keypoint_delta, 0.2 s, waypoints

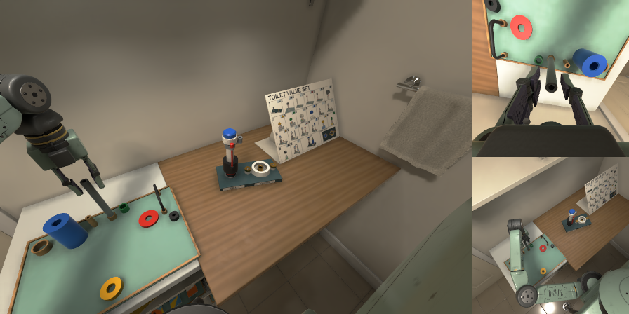R -402 370 325, 0 100 0, -73 0 -68, 36. Base. Camera 1342, 0 64 76, 100 0 0

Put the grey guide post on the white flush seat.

R500500500483499484518499517 B500500500
